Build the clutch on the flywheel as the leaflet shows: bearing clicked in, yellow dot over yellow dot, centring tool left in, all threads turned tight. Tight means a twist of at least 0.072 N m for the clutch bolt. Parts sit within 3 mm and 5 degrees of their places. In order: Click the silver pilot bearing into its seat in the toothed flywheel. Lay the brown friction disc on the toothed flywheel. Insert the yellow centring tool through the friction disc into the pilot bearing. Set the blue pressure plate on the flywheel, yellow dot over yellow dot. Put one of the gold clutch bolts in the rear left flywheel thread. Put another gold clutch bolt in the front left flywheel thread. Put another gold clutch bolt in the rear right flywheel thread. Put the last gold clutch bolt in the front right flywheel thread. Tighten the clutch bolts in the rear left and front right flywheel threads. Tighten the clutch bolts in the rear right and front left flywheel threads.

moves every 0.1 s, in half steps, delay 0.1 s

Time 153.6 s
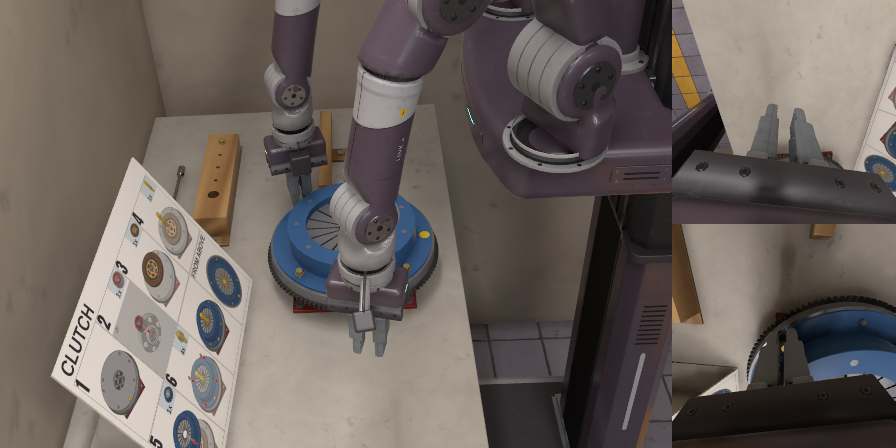C540 R469736544500600500597500526009e491613551 L497720445500600500403500525018e518597456

hold
R502498500
R502498500500498500510
R502498500498498500508
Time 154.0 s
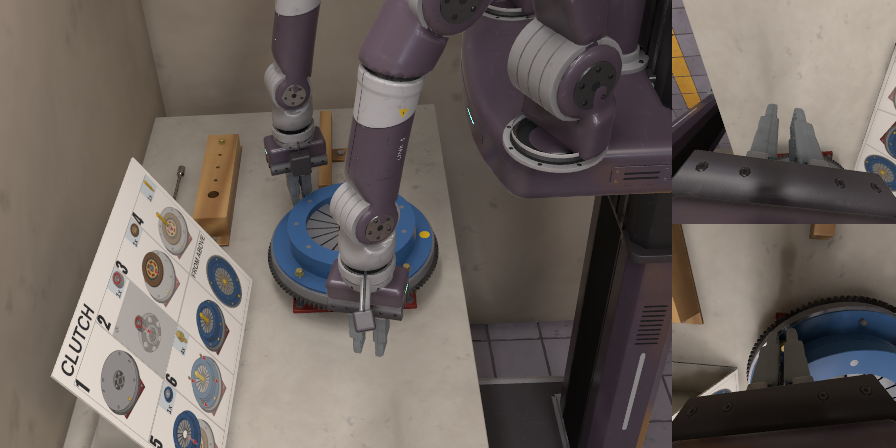C540 R469736544500600500597500526009e491613550 L498720446500600500403500525018e518597456

R502494502
R500484504
R497472506500502500500
R493458513500504500500
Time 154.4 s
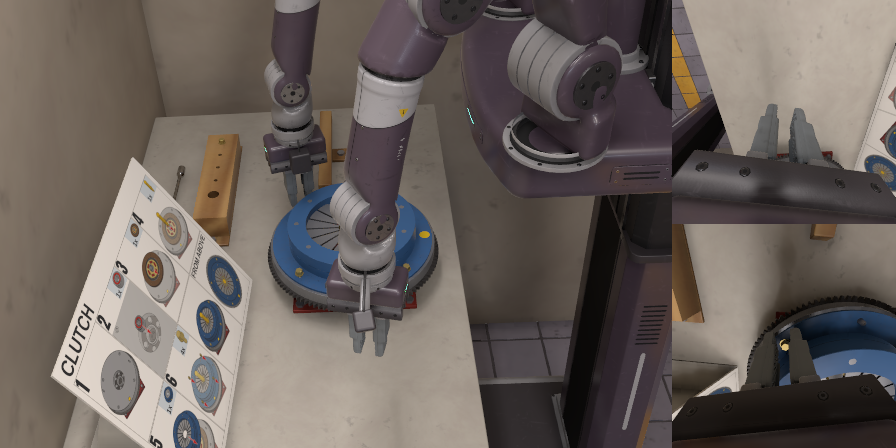C540 R469735544500600499596500527017e491611551 L498720446500600500403500525018e518597456

R484448523500506500507
R470454541500514500500
R458470560500524500500
R446490581500534498500
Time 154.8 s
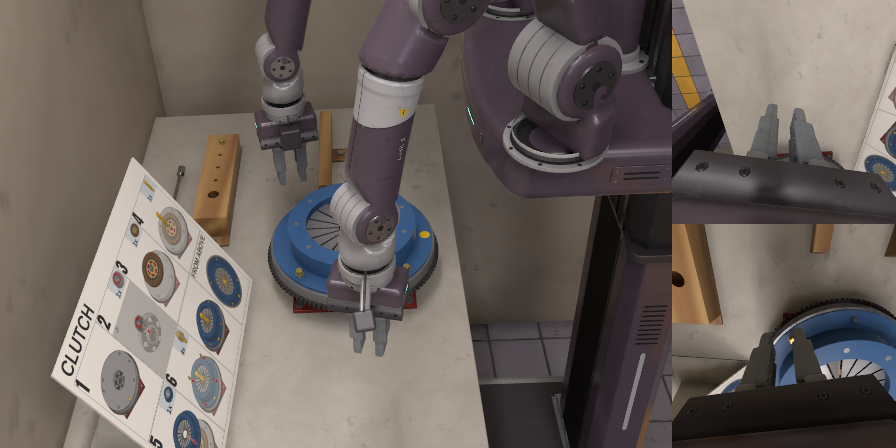C540 R465725549500600499598500521024e493604556 L498720445500600500403500525018e518597456

R437506597500540498500
R430514604502544500500
R428514606502544500500
R430514606502544500500
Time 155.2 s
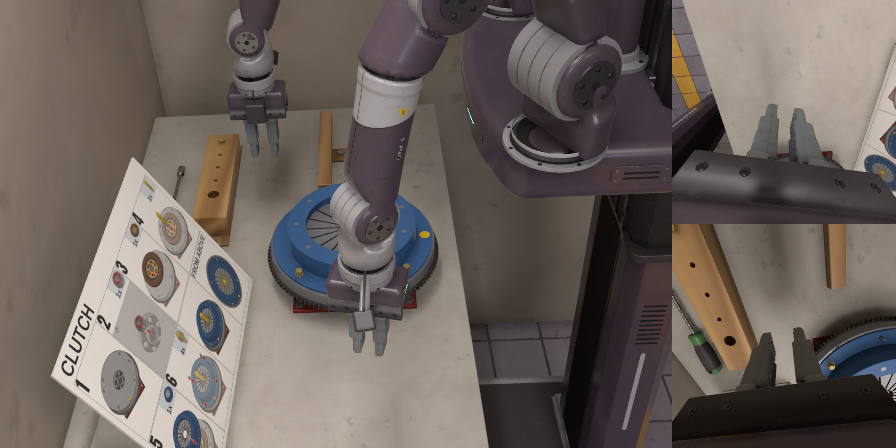C540 R451725569501600499600499492024e488608570 L497720446500600500403500525018e518597456

R430516604502544502500
R435520596502540502500
R442524585502534502500
R456528566502524502500
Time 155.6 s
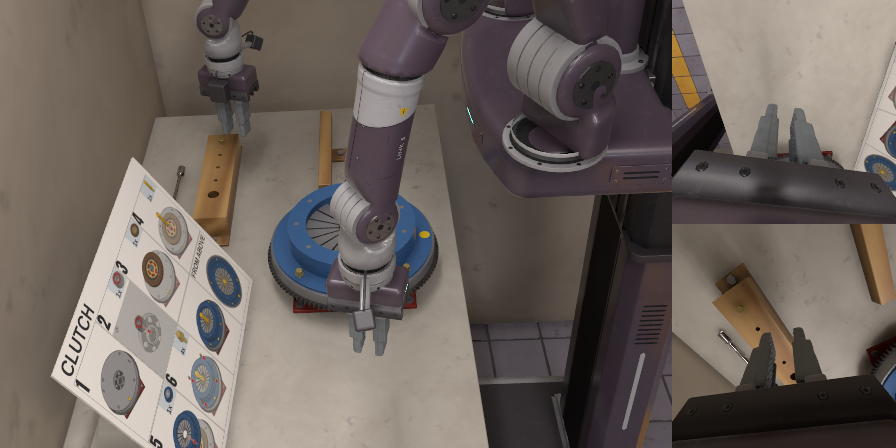C540 R437729591501600499592499461024e483621584 L498720446500600500403500525018e518597456

R470528547502514502500
R481524528
R491516513
R498508504
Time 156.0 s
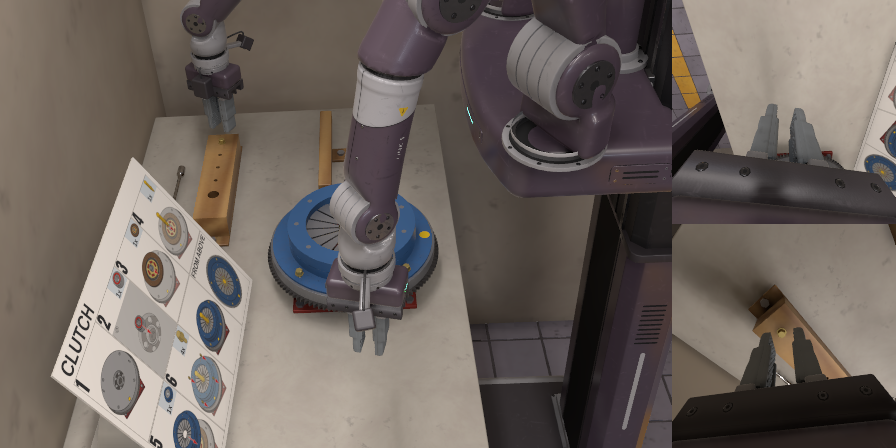C540 R429735603501600499587499450024e482634590 L497720446500600500403500525018e519596456

hold
R500498500
hold
R502500500
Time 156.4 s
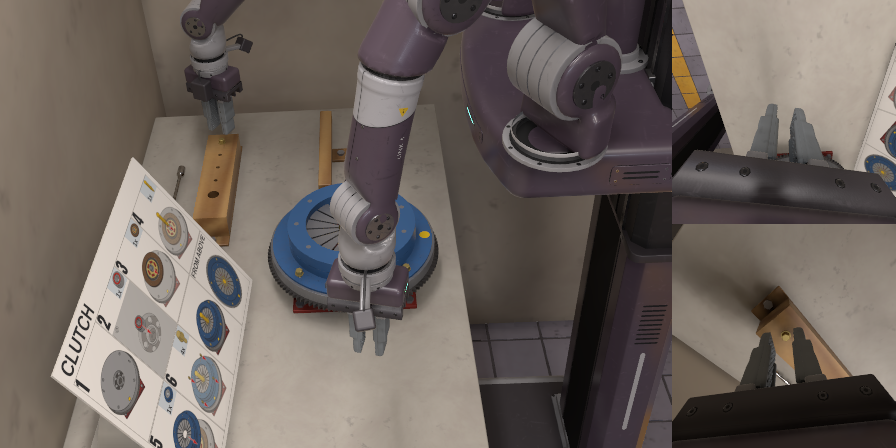C540 R429736603500600500587500451024e482635590 L498720446500600500403500525018e518597456

R502506500
R502512498500502500500
R504520498
R504524498
